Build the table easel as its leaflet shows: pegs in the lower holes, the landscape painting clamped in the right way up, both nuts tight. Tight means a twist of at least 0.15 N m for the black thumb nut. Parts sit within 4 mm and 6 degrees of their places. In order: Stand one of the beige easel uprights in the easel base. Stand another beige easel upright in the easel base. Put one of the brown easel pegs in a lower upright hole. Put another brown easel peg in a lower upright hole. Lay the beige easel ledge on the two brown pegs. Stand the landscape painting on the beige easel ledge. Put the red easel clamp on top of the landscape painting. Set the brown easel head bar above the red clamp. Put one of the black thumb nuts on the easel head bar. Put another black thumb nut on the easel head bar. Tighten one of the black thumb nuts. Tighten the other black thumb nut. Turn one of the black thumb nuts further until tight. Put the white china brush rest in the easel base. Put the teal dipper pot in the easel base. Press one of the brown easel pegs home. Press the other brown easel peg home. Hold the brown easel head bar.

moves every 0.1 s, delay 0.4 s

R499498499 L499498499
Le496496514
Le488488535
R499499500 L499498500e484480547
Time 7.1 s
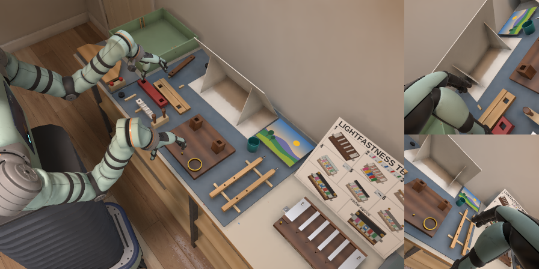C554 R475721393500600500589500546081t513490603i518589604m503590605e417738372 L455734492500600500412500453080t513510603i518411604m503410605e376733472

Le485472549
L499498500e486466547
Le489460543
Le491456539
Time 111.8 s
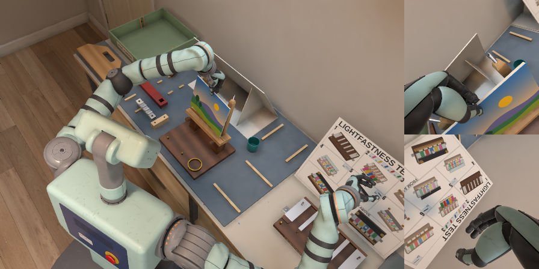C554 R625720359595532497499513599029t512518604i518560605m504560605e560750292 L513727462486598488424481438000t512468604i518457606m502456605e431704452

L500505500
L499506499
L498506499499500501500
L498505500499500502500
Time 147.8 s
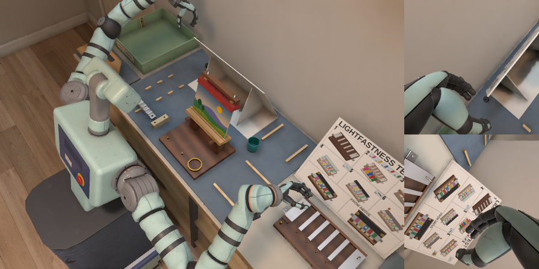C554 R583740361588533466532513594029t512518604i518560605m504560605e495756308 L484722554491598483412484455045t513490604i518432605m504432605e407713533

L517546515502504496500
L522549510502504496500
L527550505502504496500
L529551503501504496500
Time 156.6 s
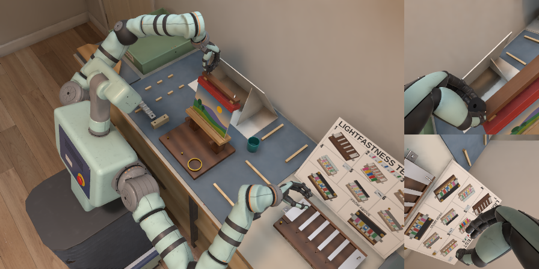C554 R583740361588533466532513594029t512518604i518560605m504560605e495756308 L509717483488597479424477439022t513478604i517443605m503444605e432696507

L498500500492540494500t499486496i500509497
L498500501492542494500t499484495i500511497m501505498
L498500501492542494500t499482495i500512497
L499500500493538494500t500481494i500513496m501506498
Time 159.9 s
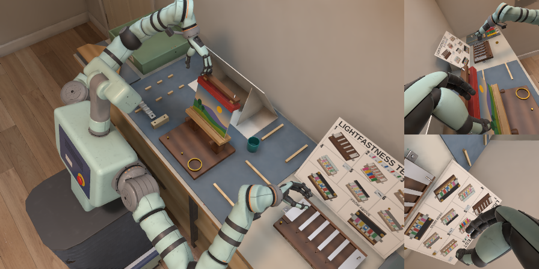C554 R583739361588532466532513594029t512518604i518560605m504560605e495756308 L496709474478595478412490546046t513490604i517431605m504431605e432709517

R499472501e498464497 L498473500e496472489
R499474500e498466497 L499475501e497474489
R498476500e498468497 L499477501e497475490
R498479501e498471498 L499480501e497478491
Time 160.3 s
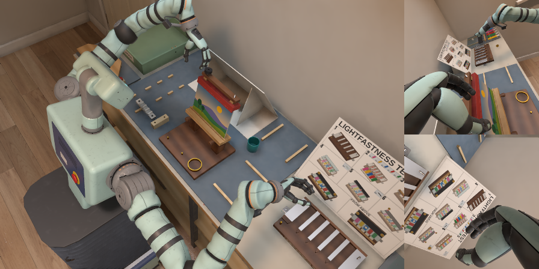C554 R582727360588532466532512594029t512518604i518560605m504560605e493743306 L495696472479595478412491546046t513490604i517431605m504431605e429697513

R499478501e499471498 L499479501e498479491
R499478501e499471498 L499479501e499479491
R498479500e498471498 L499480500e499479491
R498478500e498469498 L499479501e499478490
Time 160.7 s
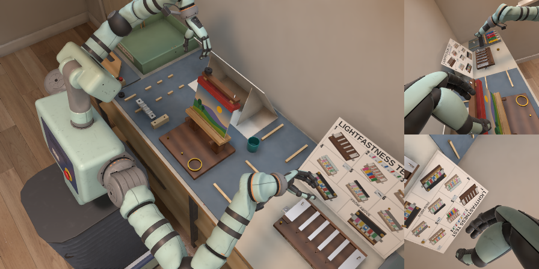C554 R582719360588532466532512594029t512518604i518560605m504560605e492729304 L495688473479595478412491546046t513490604i517431605m504431605e427686509

R499480500499500500500e499472499 L499481501e500481491
R499481501e499472499 L499482501e500481492
R499482501e498471499 L499483501e500481492
R499487501e499476499 L499487501e501486494
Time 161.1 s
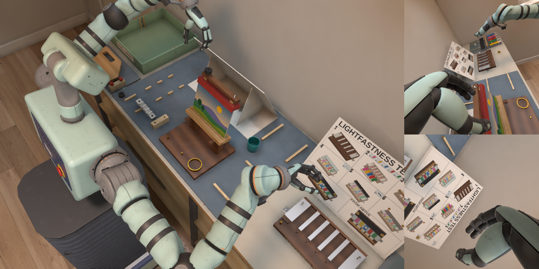C554 R582709360588532466532512594029t512518604i518560605m504560605e491716303 L496678473479595478412491546046t513490604i517431605m504431605e425676505

R499493501e500487500 L499494501500500500500
R499497501e500493500 L500498502
Re501498501 L499500501
hold
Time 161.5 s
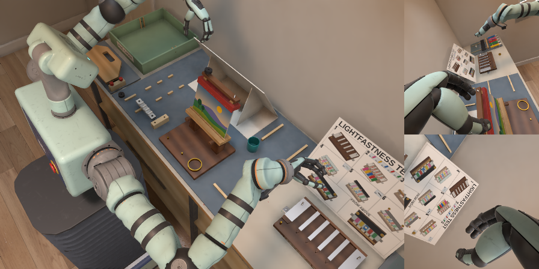C554 R583703360588532465532513594029t512518604i518560605m504560605e490704303 L496672473479595478412491546046t513490604i517431605m504431605e425669502

hold
hold
B500495500
B500482500
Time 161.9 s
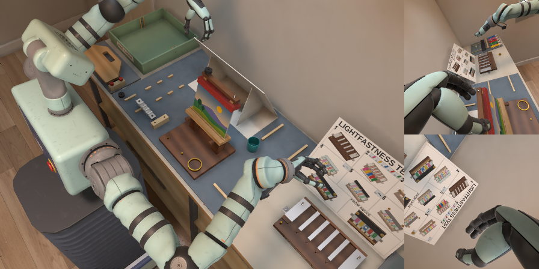C554 R583703361588532465532513594029t512518604i518560605m504560605e490703303 L497672474478595478412491546046t513490604i517431605m504431605e425668502

B500467499
R504502493 B499457499
R505503491501500501500 B499455499
B500460499
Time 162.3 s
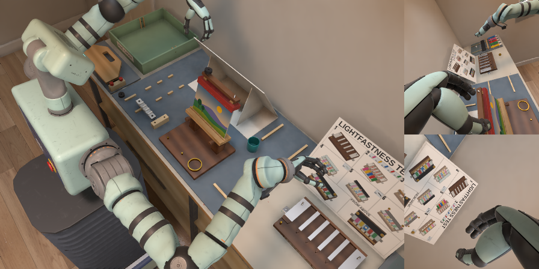C554 R584702360588531465532513594029t512518604i518560605m504560605e492703300 L497672473479595477411492546046t513490604i517431605m504431605e427668499

B500471499
B500487500
hold
hold
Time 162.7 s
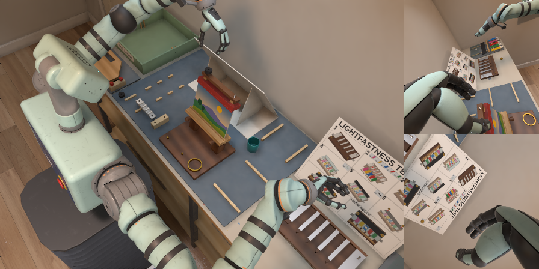C554 R598704341588533465532512594029t512518604i518560605m504560605e503703285 L512672453478595479412490546046t513490604i517431605m504431605e439668485

hold
hold
R504503492
hold
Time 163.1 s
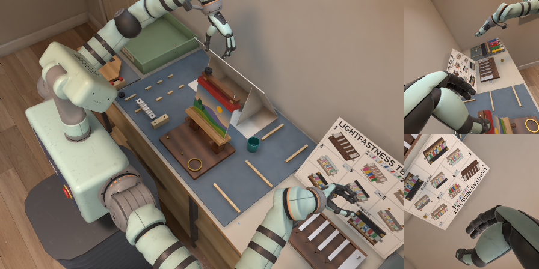C554 R597702342588532465532513594029t512518604i518560605m504560605e505702282 L511672455479595477412491546046t513490604i517431605m504431605e440668483

hold
hold
hold
L493504503
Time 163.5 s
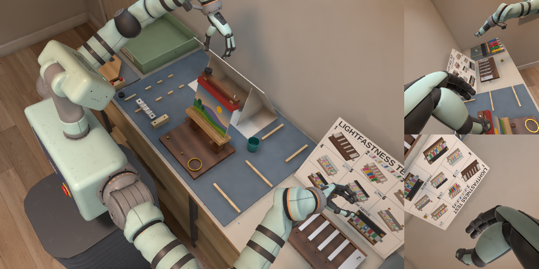C554 R599703339588533465532513594029t512518604i518560605m504560605e505703282 L513672452478595478412490546046t513490604i517431605m504431605e441668482

L487511505
L477521512
L467531519
L461536524
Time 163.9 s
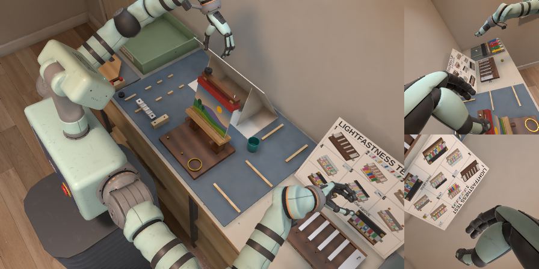C554 R598703341588532465532513594029t512518604i518560605m504560605e505703282 L511673454479595478412491546046t513490604i517431605m504431605e440669484

L458538525500499501500
L458539524500496501500
L459539523501493501500
L460539523502490501500
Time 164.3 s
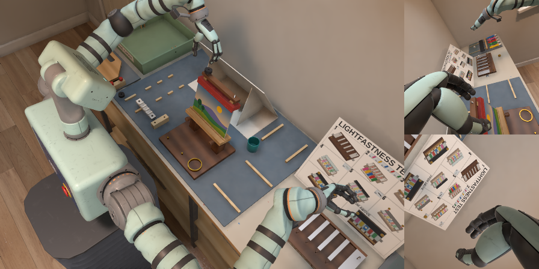C554 R598703340588532465532513594029t512518604i518560605m504560605e505703282 L496689463479595478411491545046t513490604i517431605m504431605e427680499

L460540524502486501500
L459540526503482501500
L459539526504480501500e439515504
R498498500 L459539525505478501500
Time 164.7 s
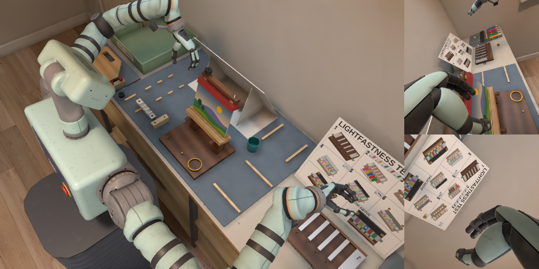C554 R598703340588532465532513594029t512518604i518560605m504560605e505703282 L479707473482596478406490533046t513490604i517431605m504431605e406693510

L460539525505476501500
L460539525505476501500
L460539524505476502500
L460539524505476501500
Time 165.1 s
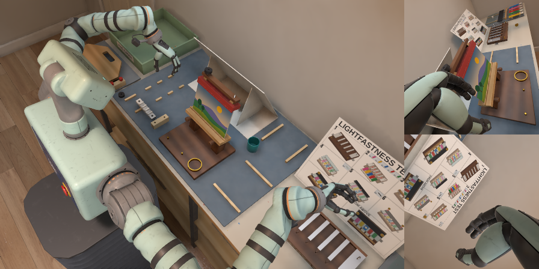C554 R598703340588532465532513594029t512518604i518560605m504560605e505703282 L464723483488597479401489505046t513490604i517431605m504431605e378699512

L461539525506476501500
L460540525506476501500
L460539524506476501500
L460539524506476501500
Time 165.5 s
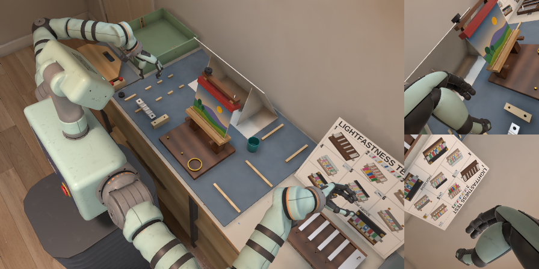C554 R598703340588532465532513594029t512518604i518560605m504560605e505703282 L445743495495598483408489463046t513490604i517431605m504431605e354692505

L461539525505476501500
L461539525505476500500
L461539525506476500500
L465535522506479501500
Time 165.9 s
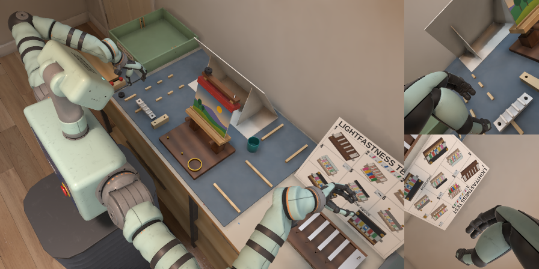C554 R598703340588532465532513594029t512518604i518560605m504560605e505703282 L430759505498599489424492435046t513490604i517431605m504431605e345681498

L471529518505482501500
L480520513504487501500
L488511508503492501500
L494504504
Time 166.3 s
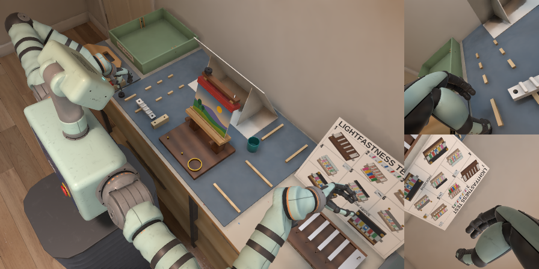C554 R598703340588532465532513594029t512518604i518560605m504560605e505703282 L412778516501600497453497412046t513490604i517431605m504431605e343685497

hold
hold
hold
hold
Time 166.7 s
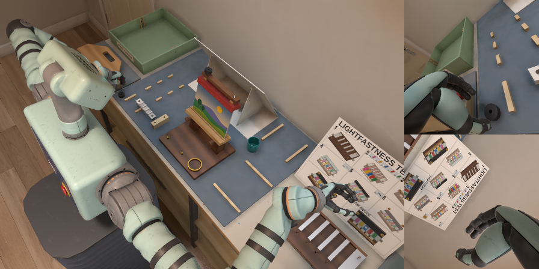C554 R598703340588532465532513594029t512518604i518560605m504560605e505703282 L407782520500600500462500407046t513490604i517431605m504431605e342690498

hold
L501499499
hold
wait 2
L499506498
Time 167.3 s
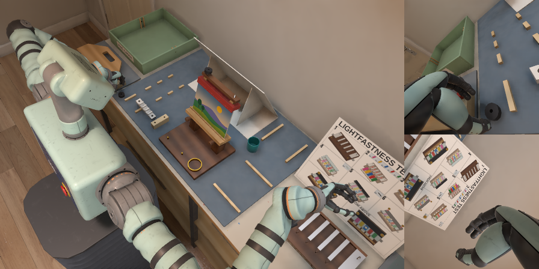C554 R598703340588532465532513594029t512518604i518560605m504560605e505703282 L408782519500600500462500407046t513490604i517431605m504431605e342691498

L499513497500499499500
L499517497
L500519498
L500516498
L499510499
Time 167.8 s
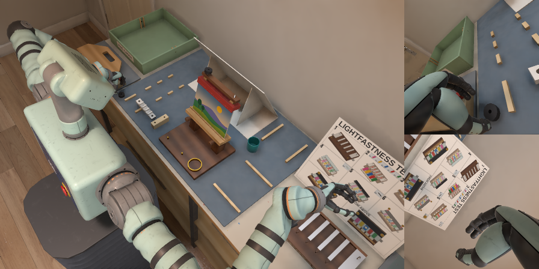C554 R598703340588532465532513594029t512518604i518560605m504560605e505703282 L408784519500600500463500407046t513490604i517431605m504431605e341695498

L499504499
hold
hold
L499499500t500497500i500503500m500502500
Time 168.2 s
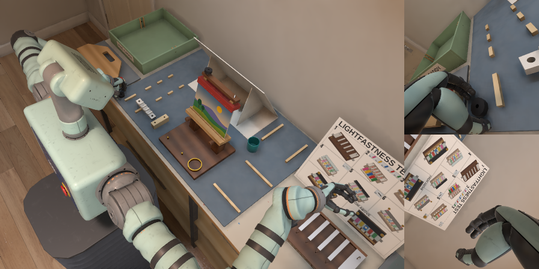C554 R598703340588532465532513594029t512518604i518560605m504560605e505703282 L408793518501600500463500407046t513490604i517431605m504431605e340703498

L499500500t500491500i500508500m500508500
Lt500488500i500512500m500511500
Lt500489500i500511500m500511500
Lt500491498i500506499m500502499
Lt502478493i500513496m500505498
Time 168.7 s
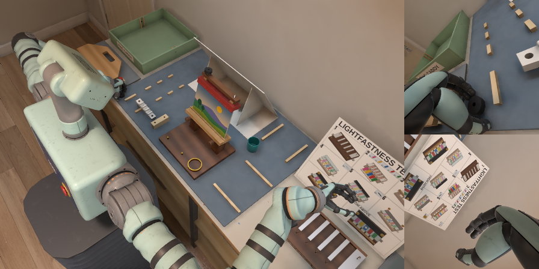C554 R598703340588532465532513594029t512518604i518560605m504560605e505703282 L408793518501600500463500407043t513489604i517433605m504432605e340704497

Lt504467485i500521492m500509496
L500498500t504468485i499522491m500511496
L500492500t504468485i498524490m500514496
L500483499t503470486i498523491
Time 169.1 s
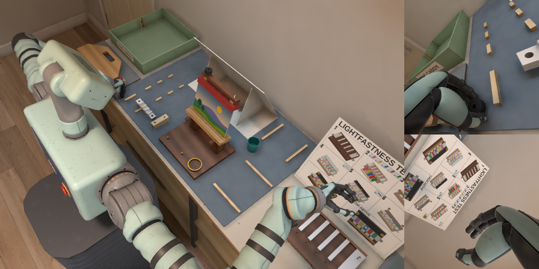C554 R598703340588532465532513594029t512518604i518560605m504560605e505703282 L408793518501600500463500407022t513477604i518443605m504441604e340704497

L505472498500501501500t503472488i502522492m501511497
L513464496499503501500t500474489i505518494m502508497
L525458492498505501500t499478492i503515496m502506498
L535455489497507501500t498480493i500513496m501505498
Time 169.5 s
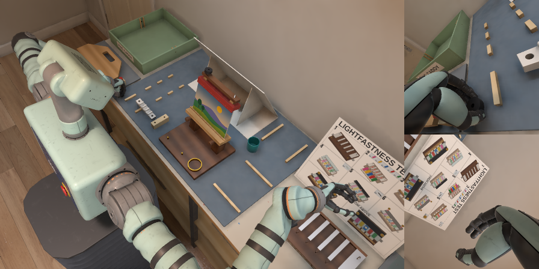C554 R598703340588532465532513594029t512518604i518560605m504560605e505703282 L408790518501600500463500407019t515476604i512444604m502444604e340700498

L539456487497508502500t499484495i499510497m500505498
L540458484497508502500t500487496i500509497
L541459481497507501500t501489497i500508498
L541462478498507501500t501488497
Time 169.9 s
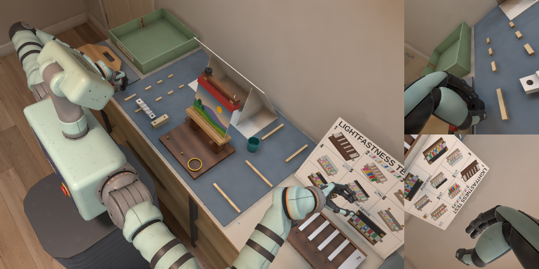C554 R598703340588532465532513594029t512518604i518560605m504560605e505703282 L417775516499600498458498409020t513476604i518444605m504443605e344691499

L542465474498506501500t502485495i499509497
L543466472498506501500t502483495
L543467471498506502500t502481494i499511497m500508498
L543467470498506501500t502479493i499513496
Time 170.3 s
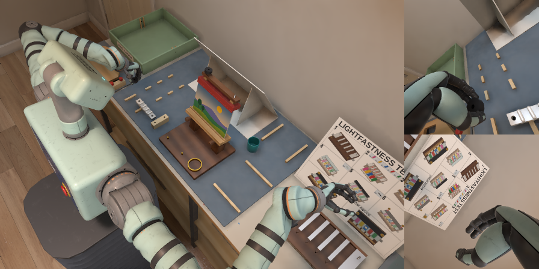C554 R598703340588532465532513594029t512518604i518560605m504560605e505703282 L437755507495600495447493415021t512477604i518445605m503442605e354699505

L543467469498506501500m501509498
L542467469498505501500
L542467470498505501500t503481494i499512496m501508497
L542467470498506500500t502483495i499510497m500507497
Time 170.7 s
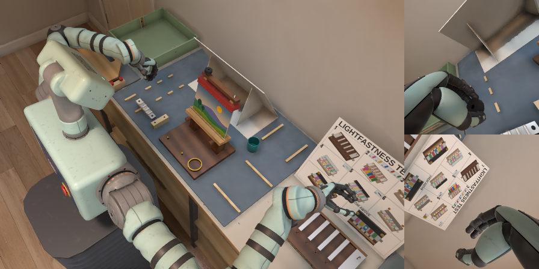C554 R598703340588532465532513594029t512518604i518560605m504560605e505703282 L454743496493599492441489420020t512477604i518445605m503442605e379704512

L542467470498506500500t502484496i499509498e553482486
L542468470498505501500t502485496m500506498e551482482
L542468471498505500500i500508498e548483478
L542470472498506500500t501486496m500505498e546486474
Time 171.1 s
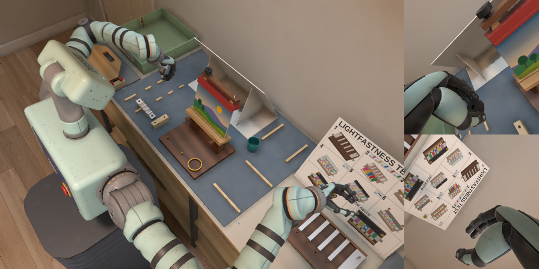C554 R598703340588532465532513594029t512518604i518560605m504560605e505703282 L473729482489599490435486425020t512477604i518445605m504443605e405695510

L544476473498505500500t501488497i500507498m500505499e544492471
L547484475498504499500t501489497i499506498m500504499
L550493479498504499500
L551500482499503499500t501490497
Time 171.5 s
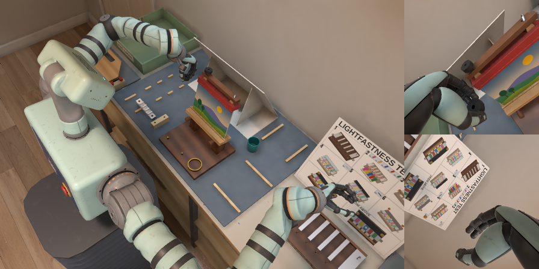C554 R598703340588532465532513594029t512518604i518560605m504560605e505702282 L493715469486598489429482431020t513477604i518445605m503443605e427686500

L547505485499502499500
L539507489t500489497i500507498m501505498
L527505493500501498500t501486496i500508498m501506498
L515503497t501484495i500510497
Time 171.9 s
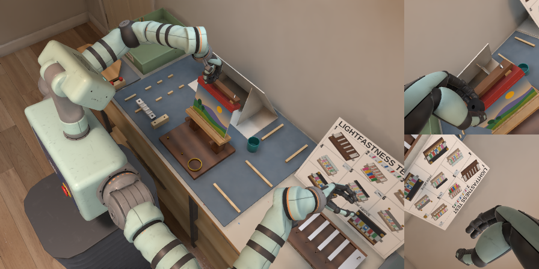C554 R598703340588532465532513594029t512518604i518560605m504560605e505703282 L518710457483598487425479437021t513477604i517444605m503443605e446686483

L506501500t501483495
Lt501486496i499508497
Lt500489497i499506498m500505498
hold
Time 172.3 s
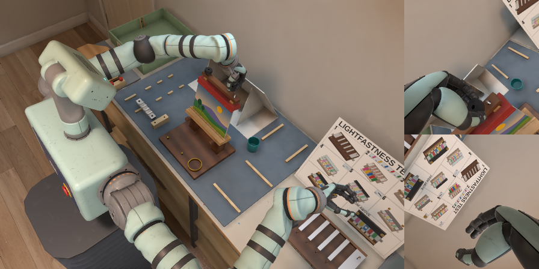C554 R598703340588532465532513594029t512518604i518560605m504560605e505703282 L531712453482598487424478439021t513477604i518445605m504443605e454687471

Lt500488497i500507498
Lt501487496i500508498
L497499501t501486496m500506498
hold
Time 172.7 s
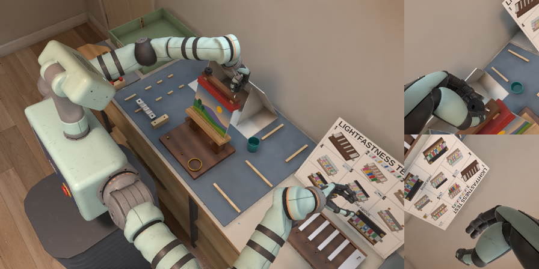C554 R598703340588532465532513594029t512518604i518560605m504560605e505703282 L532712453484598487424479438021t513477604i517445605m503443605e454687470

hold
hold
hold
L500502499
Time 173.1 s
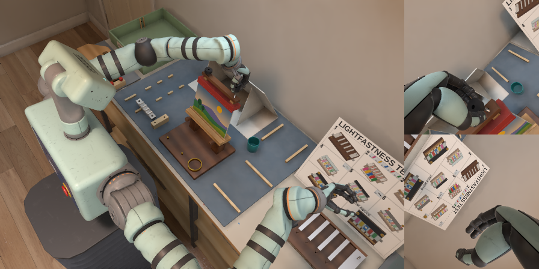C554 R598703340588532465532513594029t512518604i518560605m504560605e505703282 L532712453484598487424479438020t513477604i518445605m503443605e454687471

L501506499
L500506499
L499504499
L498503499
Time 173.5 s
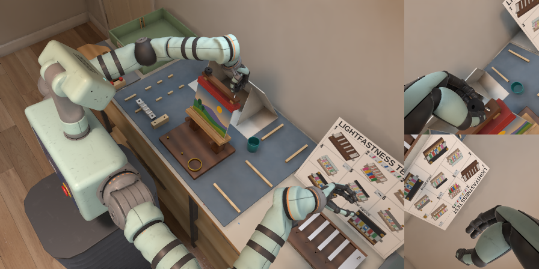C554 R598703340588532465532513594029t512518604i518560605m504560605e505703282 L532714453484598487424479438020t513477604i518445605m503443605e454688470

L497503500t501487497i499508498
L496504500
L496505499499502500500
L497504499497512499500
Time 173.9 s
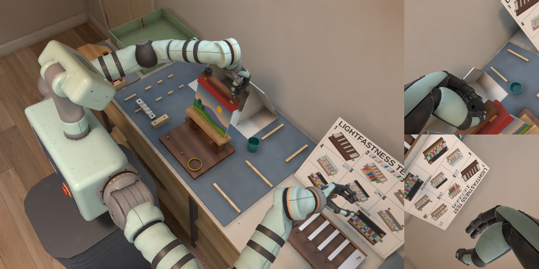C554 R598703340588532465532513594029t512518604i518560605m504560605e505703282 L533716453484598487424479438020t513477604i518445605m503443605e455689470

L496502499496524497500t500488497i500507498m501505498
L496500499494532495500t500489497e494522512
L496499500494534495500t500488497
L497500500496522496500t500486497i499508498
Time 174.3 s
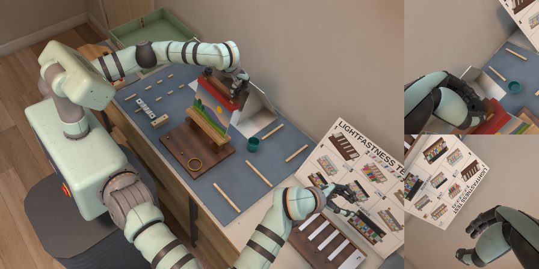C554 R598703340588532465532513594029t512518604i518560605m504560605e505703282 L532718452483598486419479445020t513477604i517445605m503443605e454692473

Lt500485495i499509497m500506498
hold
Lt500485496
hold
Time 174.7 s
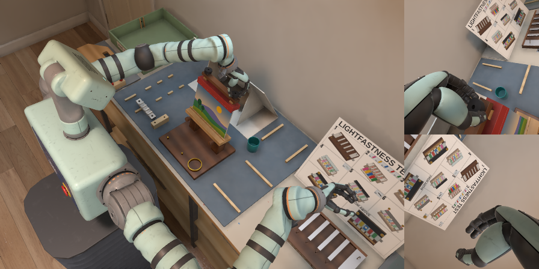C554 R598703340588532465532513594029t512518604i518560605m504560605e505703282 L531718452484598487403482485021t514478604i518445605m504443605e451700477

Lt500482495i500510497m501507498
R497497502t500496501i500504501m500504500 Lt500487497i500507498m501505499
R494497509t500494501i500507501m500507500 L498499500t500496499i500502499m500501499
R489496519i500506500 Lt500501500i500499500m499500500
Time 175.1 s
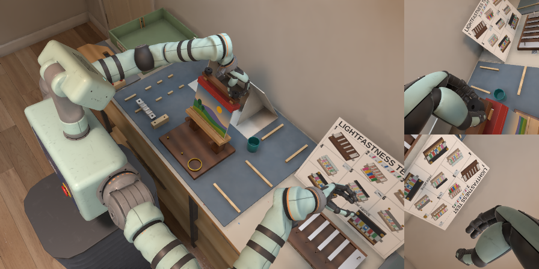C554 R598703340588532465532513594029t512518604i518560605m504560605e505703282 L532718452484598486403482486020t513477604i517445605m503443604e451700477

R481494534 L498499500t500502500i499499500m500499500
R475493546 Lt500502500i499498500m500498500
R475493546500499501500e512458518 Lt500502500i500498500m500497500
R477494539500499503500e514477518 Lt500506500i500493500m500493500
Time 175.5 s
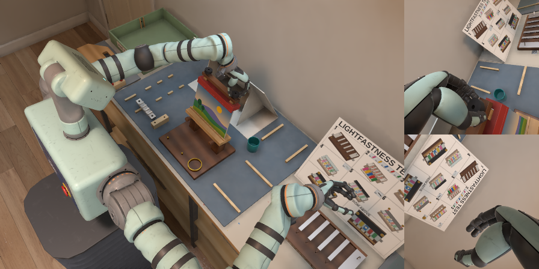C554 R596702344588532465532513594039t512514605i518565606m504566605e506701283 L532718452484598486403482486022t513478604i518444605m503442605e451700477

R476495538500498506500e524512523 L498496500t500508500i500492500m500493500
R473497545500495510500e533528533 L500491500
R471499551499492514500e534524543 L501485501i500496500
R470499552498489519500e530514545 L501479504500498501500
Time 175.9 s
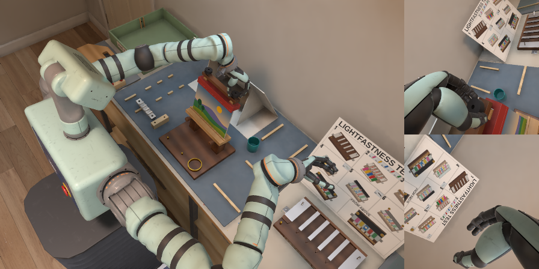C554 R585700365587534465532514594041t512513605i518567605m504567605e512687290 L531719452484598486403482486032t513483605i517439605m503437605e451700477

R469499551498488523500 L498478507501493501500
R468500549498488525500 L492485509503484502500
R468501548498487526500 L488492511505477503500
R470502548498487526500 L487497512505474504500
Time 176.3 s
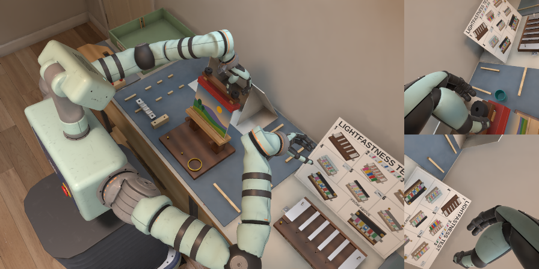C554 R573702388580555475515523596042t512513605i518567605m504567605e526696307 L533712453483598486403481483041t513488604i517434605m503434605e452695476

R471503548498488526500 L488498512505473504500
R471504548499488527500 L488498512505473504500
R472504548499488527500 L487497512504473504500
R472504548498487526500 L487497512504473504500
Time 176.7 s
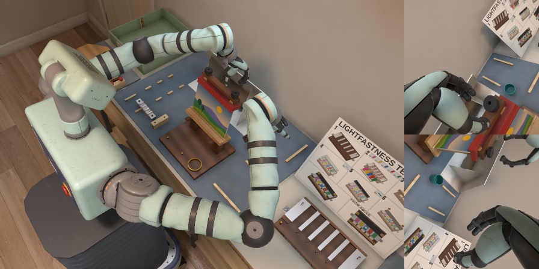C554 R561704407560578484490527596042t512513605i518567605m504567605e533695328 L529709458483598487414479454041t513488604i517434605m503434605e451690477

R471504549498487525500e494504557 L487498512505473504500
R471505549499488526500 L486498512505473504500
R472506546499489525500 L486498512505473504500
R475508540499490521500 L487498511505473504500
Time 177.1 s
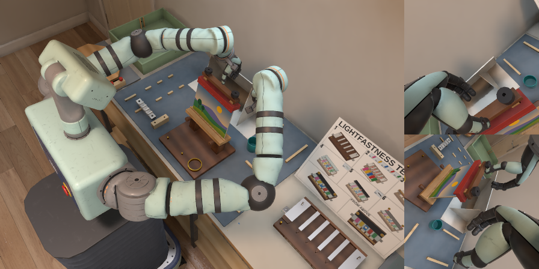C554 R548707429526596489462521590042t512513605i518567605m504567605e535693351 L524709463483598486441479422041t513488604i517434605m503434605e450682477

R479511530499493516500 L486498513505474504500e501476484
R486514515500496509500 L483499520505474504500e499475486
R493515503 L481500526504475503500e497484493
R496513498500500500500 L481504528504478503500e497493498
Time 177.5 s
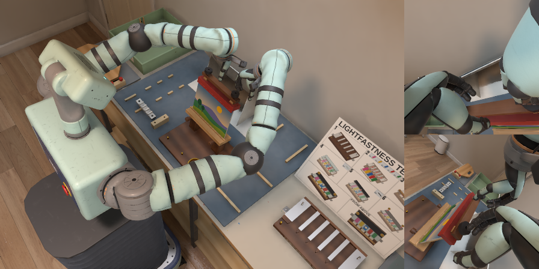C554 R535710449491599487441505581042t512513605i518567605m504567605e529693375 L519709469483598486480483404041t513488604i517434605m503434605e450674473

R497510498500500500500 L483509524503484502500e498498503
L488513513502492501500
L493515503
L495512498
